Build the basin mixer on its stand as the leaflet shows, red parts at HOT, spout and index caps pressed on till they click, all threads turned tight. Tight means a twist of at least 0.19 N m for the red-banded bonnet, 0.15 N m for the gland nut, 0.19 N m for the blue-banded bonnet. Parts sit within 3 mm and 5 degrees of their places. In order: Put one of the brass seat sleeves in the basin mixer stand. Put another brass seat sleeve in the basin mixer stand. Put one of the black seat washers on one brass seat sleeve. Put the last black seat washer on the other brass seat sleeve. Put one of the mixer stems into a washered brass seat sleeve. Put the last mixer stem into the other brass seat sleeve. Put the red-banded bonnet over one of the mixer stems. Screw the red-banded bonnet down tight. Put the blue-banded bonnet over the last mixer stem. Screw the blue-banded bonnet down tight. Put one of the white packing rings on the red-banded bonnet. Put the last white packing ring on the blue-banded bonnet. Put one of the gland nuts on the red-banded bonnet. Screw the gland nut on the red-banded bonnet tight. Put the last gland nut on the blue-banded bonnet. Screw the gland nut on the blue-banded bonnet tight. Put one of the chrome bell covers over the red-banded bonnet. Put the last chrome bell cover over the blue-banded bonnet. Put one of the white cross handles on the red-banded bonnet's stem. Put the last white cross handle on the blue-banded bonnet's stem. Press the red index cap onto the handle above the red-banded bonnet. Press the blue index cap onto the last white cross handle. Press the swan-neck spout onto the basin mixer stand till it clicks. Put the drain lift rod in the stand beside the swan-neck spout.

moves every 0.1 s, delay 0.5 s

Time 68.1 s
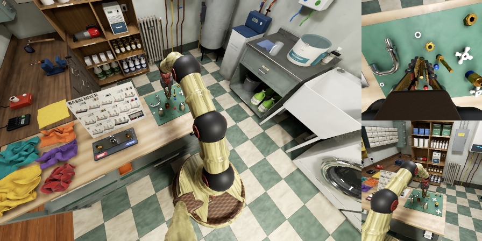C560 R475700429500600500593500536013e508577345

R464488446
R463490448
R461491450
R459492451
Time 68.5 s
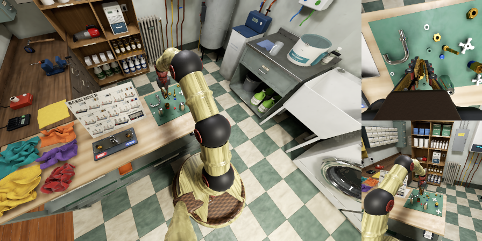C560 R468691418499600501593500536013e507568337

R458493451
R456493452
R455494453
R454494455
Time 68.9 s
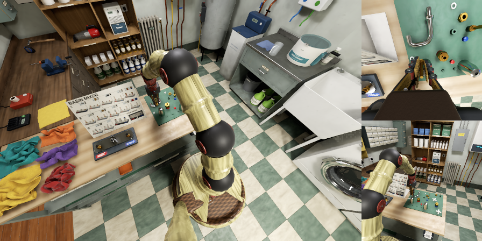C560 R452686395500600501593500536013e501558324

R452494456
R451495457
R451496458
R450496459
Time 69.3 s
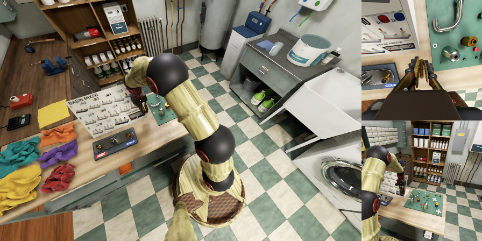C560 R433684374500600501593500536013e494555313

R449496460500500501500
R449498460
R448499461
R448499462
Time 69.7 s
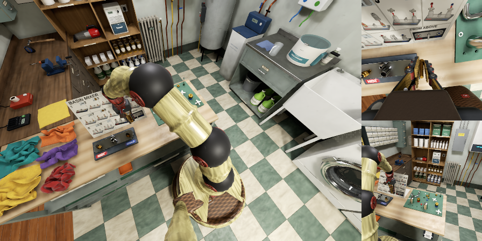C560 R412682356500600500593500536013e485556305

R449500462
R451500462
R456501465
R469501473
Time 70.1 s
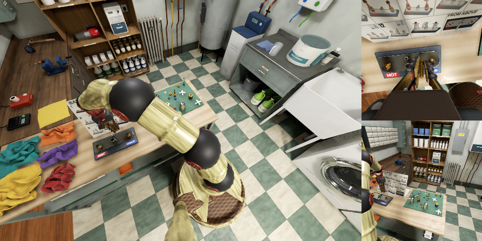C560 R389682338500600500593499536013e473561298

R483500483
R494498493
R500498498
hold
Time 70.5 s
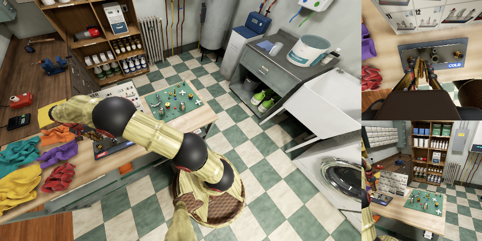C560 R367682322500600500593500537013e460570292

hold
R501508499
R502516499499500499500
R502516499
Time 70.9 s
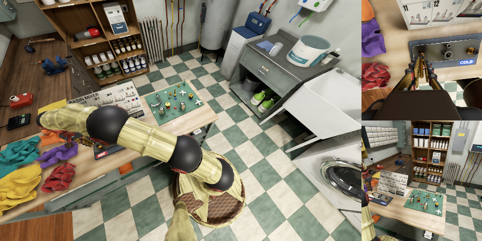C560 R360683316500600500593500536013e455575288

R501509500
R503505499
R503504499
R502505499
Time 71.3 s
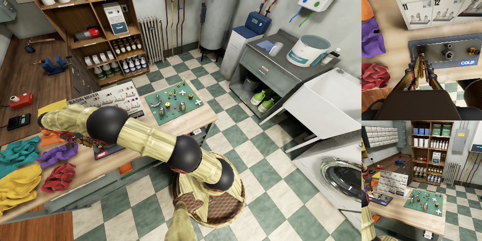C560 R359686316500600500593500536013e454576289

R501506500
R501504500
hold
hold
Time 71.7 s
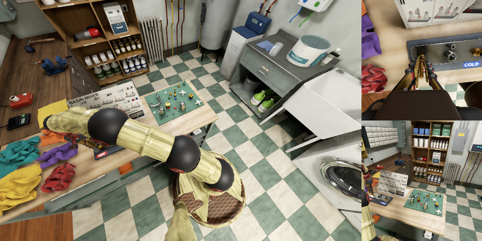C560 R360691316500600499593500536013e453579289

R502499499500500500513
hold
hold
hold
hold
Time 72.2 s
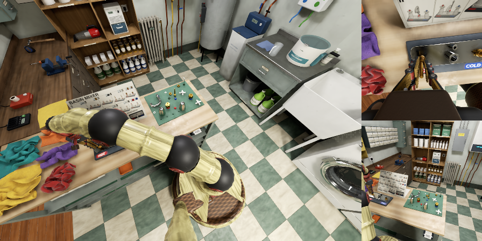C560 R359693316500600499593500536013e452581290

hold
hold
hold
hold
hold
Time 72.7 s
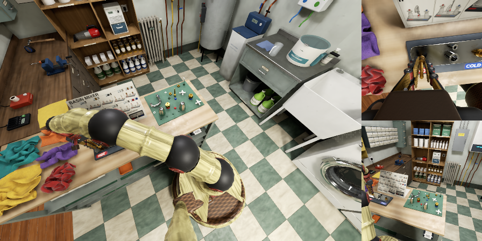C560 R360694316500600499593500536020e452581289

hold
hold
hold
hold
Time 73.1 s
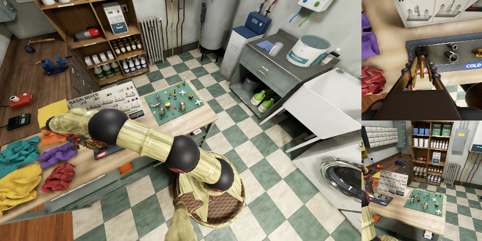C560 R360694316500600499593500536026e452580289

R502497500
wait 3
R501485499
R501470499
R501451499
R503440500
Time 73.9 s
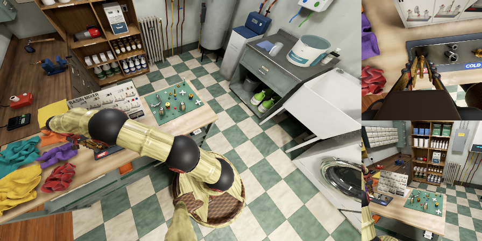C560 R360693316500600499593500536026e452580289

R505433503
R509435508500500500500
R517443515
R525451523
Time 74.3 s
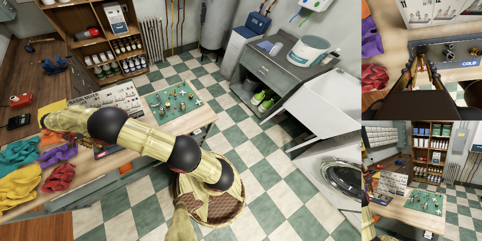C560 R360685316500600499593500536026e454577289

R535464532
R542474539500500500503
R547486543
R548494544
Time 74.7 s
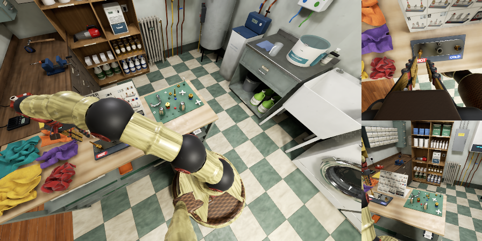C560 R362658318499600499593501537026e460567288

R548503544
R548507543
R548510543
R547512543
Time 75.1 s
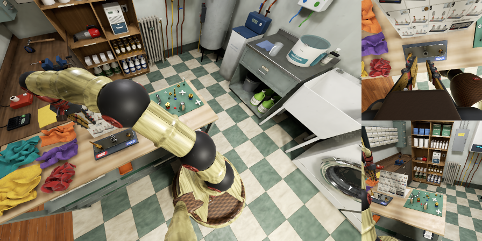C560 R378644333499600499593502537026e472556292

R547514542
R547516542
R547516542
R546518542
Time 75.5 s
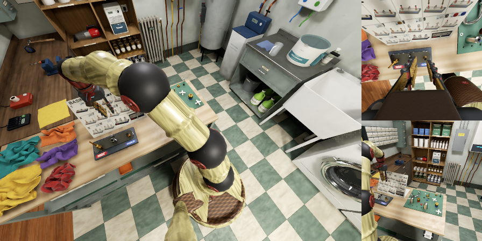C560 R400647355499600499593501537029e486550299

R546518542
R546518541
R546518541
R546519541
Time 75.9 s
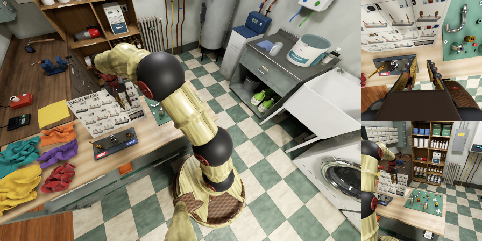C560 R418654371499600499593501537029e491549305

R546519541
R546518542
R546517542
R546516542
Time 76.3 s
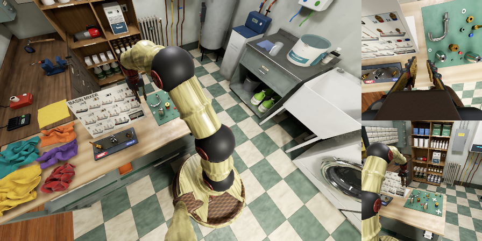C560 R437663389499600499593501537029e498551313

R546515542
R546513542
R544510541
R540507537
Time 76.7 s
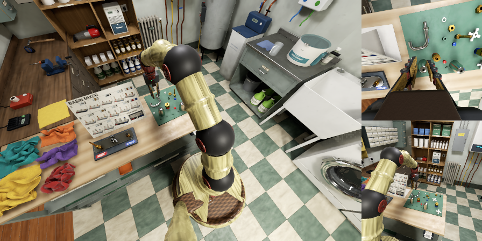C560 R457671408499600499593501537029e503556324

R530503528502500500500
R519499517
R509497507
hold
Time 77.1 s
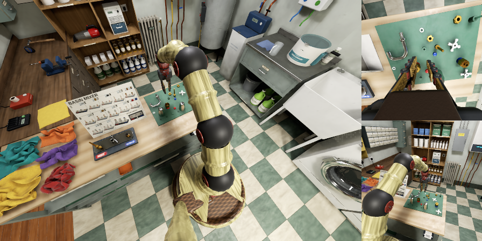C560 R477678426500600499593501537029e510564336

hold
hold
hold
hold
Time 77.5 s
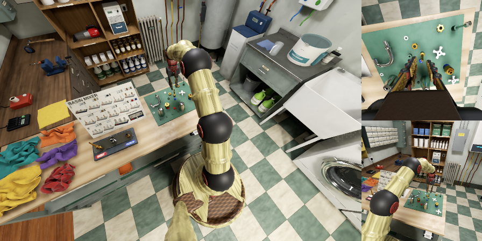C560 R488680436499600500593501537029e515569343

R500499498
R499499498
Re497504508
hold
hold
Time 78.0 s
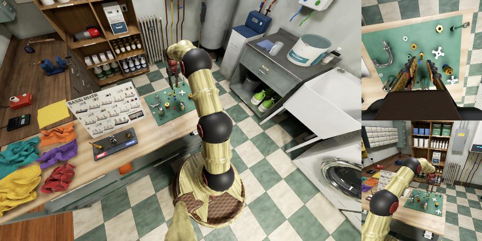C560 R488680437500600500593500537029e516569343

hold
R502506499
R502517499
R502529499
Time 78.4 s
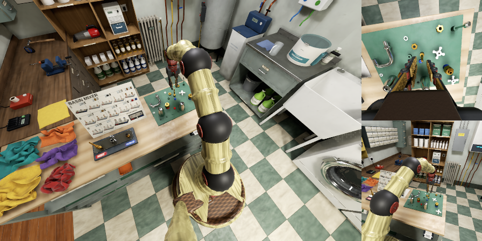C560 R487680437500600500593500537029e515569344

R501535499
R501534498
R501528498
R501518498
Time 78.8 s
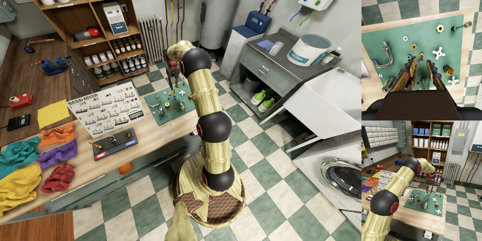C560 R488683437500600500593500537029e515569344

R501510499
R501503499
hold
hold
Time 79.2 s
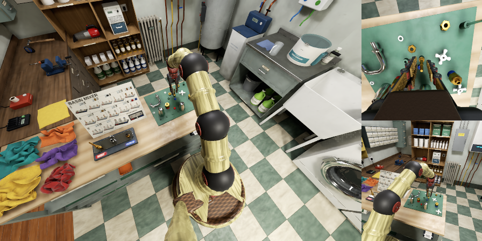C560 R488698436500600500593500537029e514576348

R500499499500500500479
hold
hold
hold
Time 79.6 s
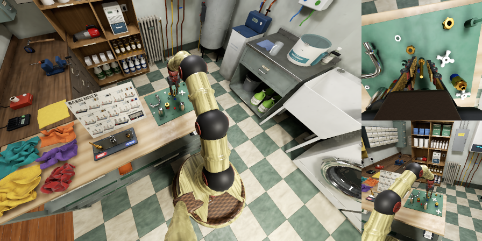C560 R488702437500600500593500537029e514579349

hold
R501498499
hold
hold
hold
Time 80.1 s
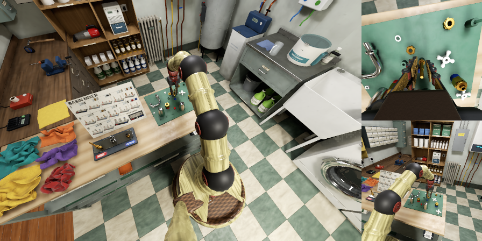C560 R488702437500600500593500537021e514579349

hold
R501488499
R500478498
R495473493
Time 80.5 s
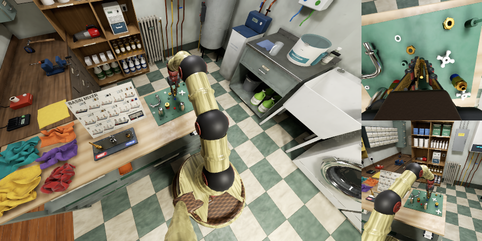C560 R488702437500600500593500537013e514579349

R488475484
R477478471
R467481459
R462485452
R460487451
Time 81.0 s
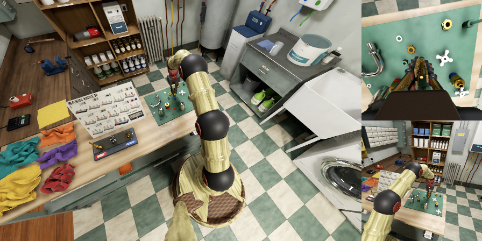C560 R488698436500600500593500537013e514577348

R461489451
R461490451
R461491452
R461492451
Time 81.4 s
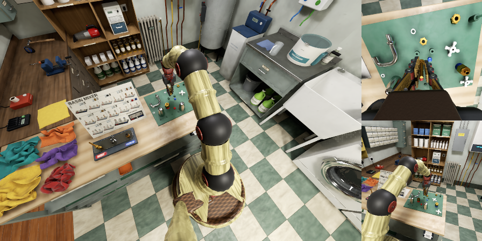C560 R478690425500600501593500536013e510567339

R462493451
R462494451
R461495451
R460495452
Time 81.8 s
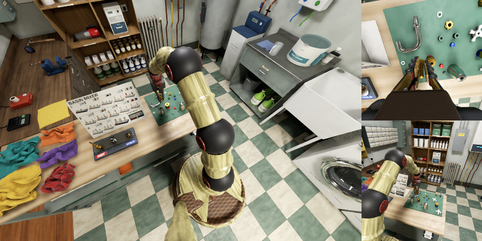C560 R460685404500600501593500536013e504559326

R461496451
R461497451
R461498451
R461499452
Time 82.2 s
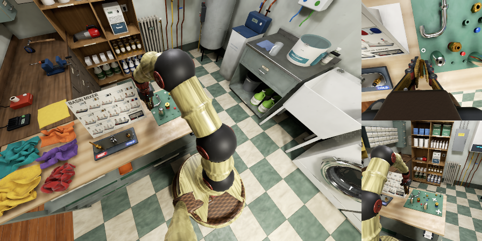C560 R443683383500600501593500537013e498554315

R463500454
R467501459
R476502470
R486501481
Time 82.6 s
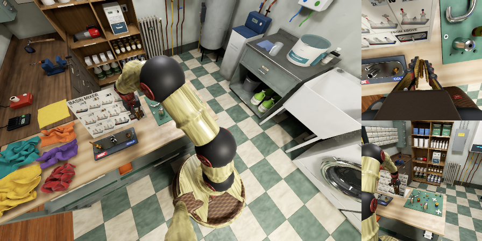C560 R425682362500600501593500536013e491553305

R494499492
R499498498
hold
hold
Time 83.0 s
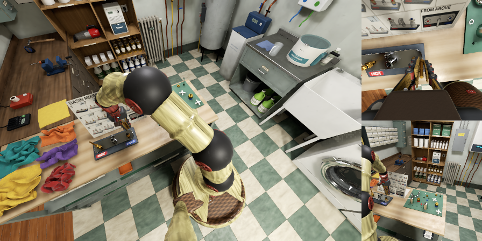C560 R409682343500600501593500537013e483554298

R502506499
R502513499
R502514499
R502510499
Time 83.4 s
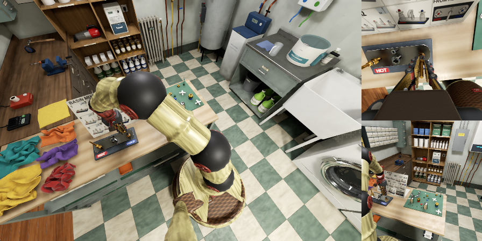C560 R405683338499600500593501537013e481554296

R502507499
R502504499
R501503500
R500503500
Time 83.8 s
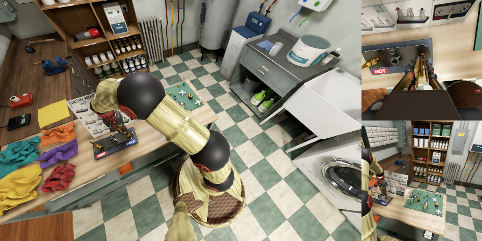C560 R405687338500600500593501537013e480556297

R500504499
R501504499
R502503499
hold
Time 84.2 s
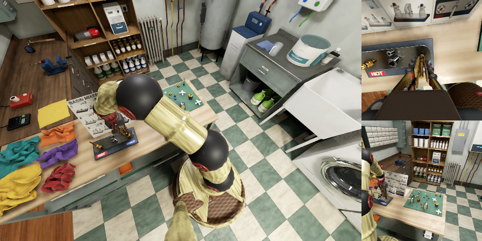C560 R405691338499600500593501537013e478558297

hold
R502499499500500500513e492502503
Re492502503
Re492502503
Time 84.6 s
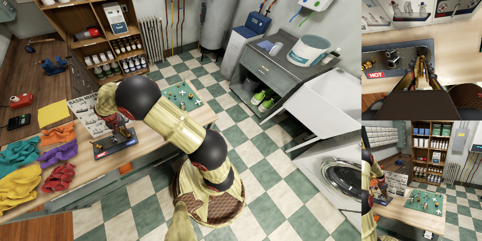C560 R405693338499600500593501537013e477559298

Re492502503
Re492502503
hold
hold
R501498500500500500500
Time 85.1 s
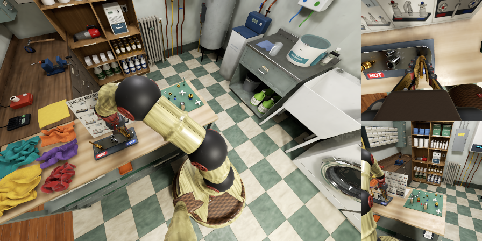C560 R404694338499600500593501537013e477559298

hold
hold
hold
hold
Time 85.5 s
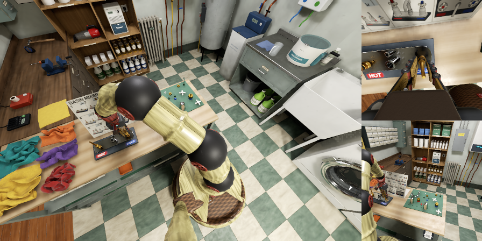C560 R405694338499600500593501537026e477559298

hold
R502497499
hold
R502498500
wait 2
R501486499
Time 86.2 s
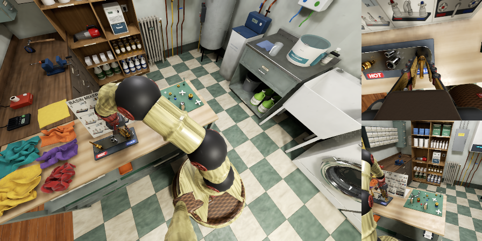C560 R405694338500600500593501537026e477559298

R501472499
R501454500
R502442500500499500500
R504437503500492500500
R507440506500485500500
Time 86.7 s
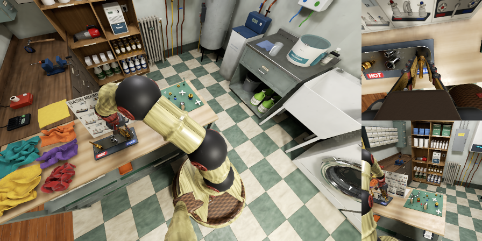C560 R405694338500600500593500537026e477559298

R513451513499483499500
R520464520499483499523
R529481529500481499500
R536492535500480500500
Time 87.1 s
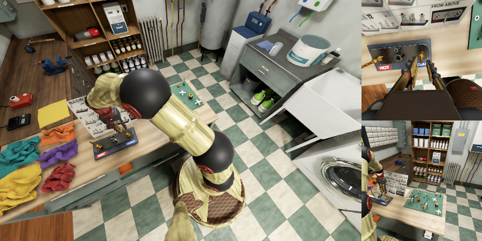C560 R405673338499600500592501538026e484552294

R541505538500478500500
R542514541500477500500
R542522540500476499500
R542525539500476499500
